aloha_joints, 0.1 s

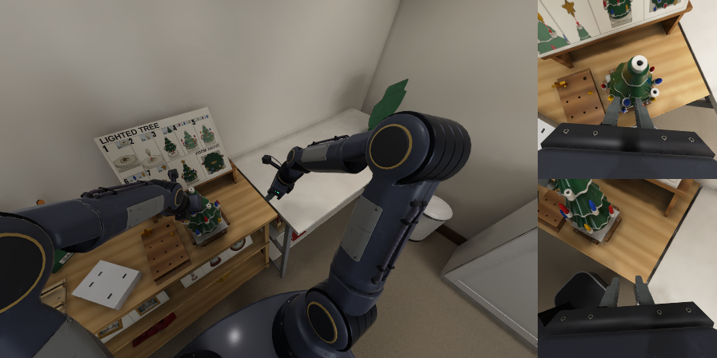R joints -5 17 -17 111 14 36 -71, 468 -224 184, 30 33 -89, 73 -68 0, 28. L joints -46 33 -29 106 -15 27 18, 507 58 191, 42 -9 -90, -23 -97 -1, 25. Torso joints 525. Base. Camera 47 -34 740, 64 -29 -71, -41 -91 0
[-0.803, 0.570, -0.506, 1.856, -0.260, 0.467, 0.316, 0.23, -0.093, 0.292, -0.293, 1.943, 0.244, 0.624, -1.231, 0.26, 0.525, 0.000, 0.000, 0.000]

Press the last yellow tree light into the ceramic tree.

[-0.835, 0.505, -0.520, 1.878, -0.277, 0.513, 0.315, 0.23, -0.093, 0.292, -0.293, 1.944, 0.244, 0.624, -1.231, 0.26, 0.525, 0.000, 0.000, 0.000]
